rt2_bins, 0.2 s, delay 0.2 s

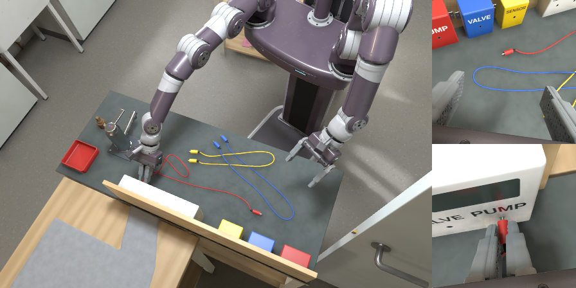R 754 -157 58, 62 18 -76, 29 -96 0, 12. L 431 277 202, 64 -16 -75, -25 -97 0, 94. Base. Camera 828 396 1163, -28 -36 -89, -66 75 -9

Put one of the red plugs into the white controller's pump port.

0 133 129 128 128 128 128 255 127 128 128 128 128 128 0 128 128 128
